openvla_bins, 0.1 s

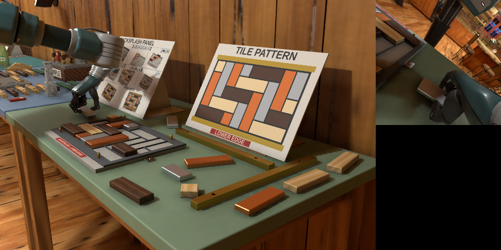R -378 -44 1437, -1 96 27, -82 15 -55, 19, tips 17 23 107, 17 69 108, 7 44 66, -10 40 58, -21 40 53. Base. Camera 1232, -2 -96 -29

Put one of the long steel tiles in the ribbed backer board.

129 121 124 129 140 130 11 128 128 128 128 128 128 128 128 127 128 128 128 128 128 127 128 128 128
